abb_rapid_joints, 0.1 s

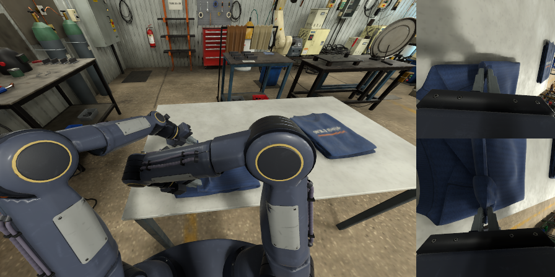R joints -51 40 14 95 -41 100 72, 318 6 870, 20 -61 -77, 3 -78 63, 8. L joints -21 28 -9 93 26 41 2, 539 14 871, 29 -59 -75, 3 -78 63, 6. Torso joints 318. Base. Camera 55 -8 1338, 73 -8 -68, -10 -99 0
T_ROB_R: MoveAbsJ [-50.7,39.9,14.4,95.3,-41.0,99.7,72.0], vmax, fine, tool0;
T_ROB_R: g_MoveTo 7.5;
T_ROB_L: MoveAbsJ [-21.2,28.1,-8.6,92.6,26.0,40.9,2.0], vmax, fine, tool0;
T_ROB_L: g_MoveTo 6.4;
Set_torso [318.5];
Set_base [0.0,0.0,0.0];

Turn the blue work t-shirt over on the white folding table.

T_ROB_R: MoveAbsJ [-52.3,45.3,13.4,93.5,-41.7,101.0,73.3], vmax, fine, tool0;
T_ROB_R: g_MoveTo 7.2;
T_ROB_L: MoveAbsJ [-14.1,29.0,-4.4,94.9,32.6,39.6,-6.7], vmax, fine, tool0;
T_ROB_L: g_MoveTo 4.1;
Set_base [-0.1,0.2,0.0];
